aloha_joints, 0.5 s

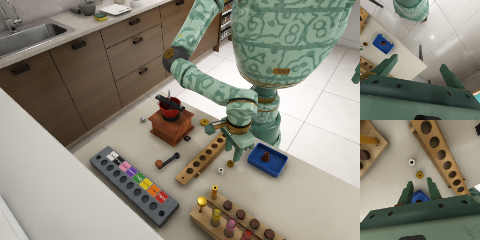R joints 50 32 -61 92 91 -112 -35, 460 -180 71, 0 1 -100, -86 -51 0, 36. L joints 102 48 -90 126 135 -113 115, 363 181 308, 0 1 -100, 0 100 1, 110. Torso joints 408. Base. Camera 917 -271 654, -71 -12 -70, -13 99 -4
[1.786, 0.840, -1.563, 2.196, 2.361, -1.972, 2.005, 1.00, 0.868, 0.559, -1.064, 1.604, 1.590, -1.963, -0.605, 0.32, 0.408, 0.000, 0.000, 0.000]

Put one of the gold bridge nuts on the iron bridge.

[1.785, 0.841, -1.563, 2.195, 2.361, -1.972, 2.004, 1.00, 0.824, 0.540, -1.061, 1.551, 1.501, -1.880, -0.749, 0.32, 0.408, 0.000, 0.000, 0.000]
